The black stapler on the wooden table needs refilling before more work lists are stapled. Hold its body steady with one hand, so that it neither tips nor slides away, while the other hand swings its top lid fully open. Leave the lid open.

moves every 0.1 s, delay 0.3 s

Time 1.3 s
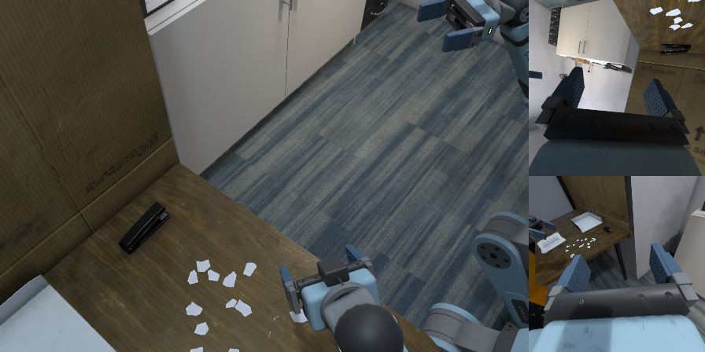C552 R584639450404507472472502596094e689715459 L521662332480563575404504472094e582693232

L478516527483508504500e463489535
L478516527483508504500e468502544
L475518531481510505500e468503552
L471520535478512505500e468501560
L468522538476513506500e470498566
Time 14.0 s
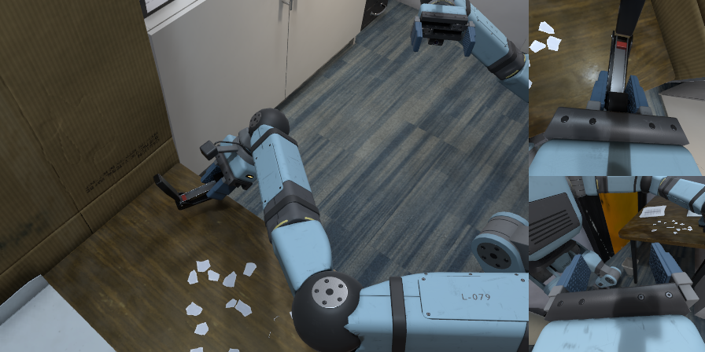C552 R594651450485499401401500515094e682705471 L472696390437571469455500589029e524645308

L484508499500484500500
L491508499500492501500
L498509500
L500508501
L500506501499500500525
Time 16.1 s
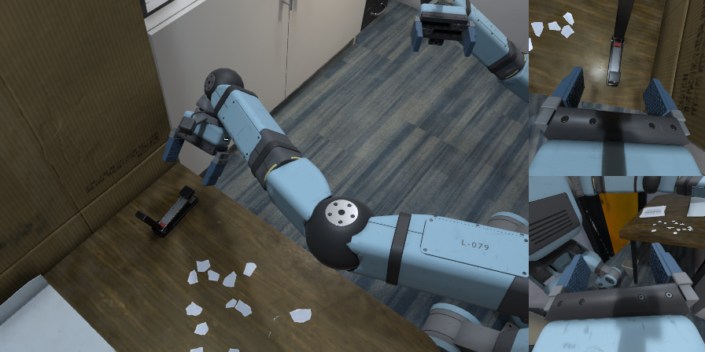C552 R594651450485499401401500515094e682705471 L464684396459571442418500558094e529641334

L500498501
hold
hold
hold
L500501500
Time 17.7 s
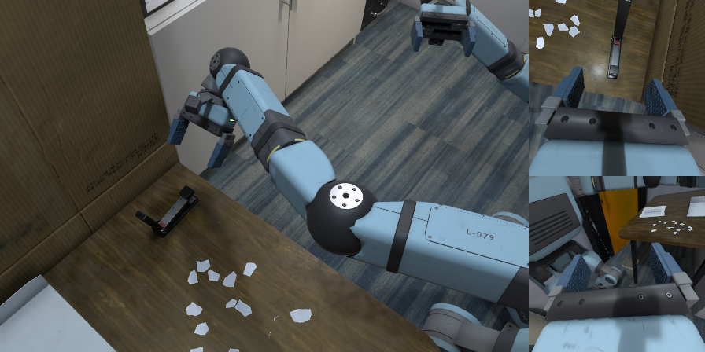C552 R594651450485499401401500515094e682705471 L466678399459571442418500558094e529636337

done
